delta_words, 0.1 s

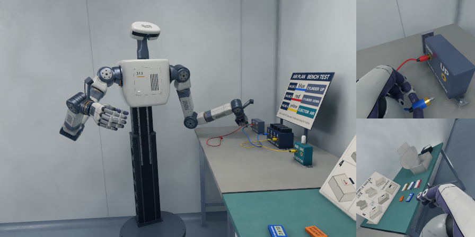R -211 148 939, 94 31 13, 13 3 -99, 96, tips 15 -12 123, 21 106 124, 4 106 125, -13 107 122, -28 104 102. L 469 385 1691, 47 88 -1, 1 -1 -100, 2, tips 19 -32 107, 19 -54 110, 6 -45 63, -10 -43 56, -22 -42 51. Base. Camera 442, -1 18 98, 100 4 0

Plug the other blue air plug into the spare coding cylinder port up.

R right 0 L right 17 down 8 away 33 ccw 1 tipleft 3 close 2t500488493i504518487m500500500r500501500l500500500
